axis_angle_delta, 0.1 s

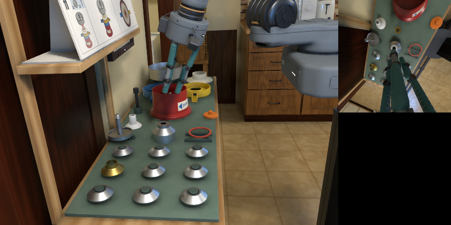R 488 108 174, 31 -9 -95, -49 -87 -8, 30. Camera 374 932 434, 14 -92 -38, -99 -12 -6

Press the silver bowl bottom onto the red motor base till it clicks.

position: 2.7 0.5 -2.2; rotation: 0.11 -0.71 -0.70 6.4
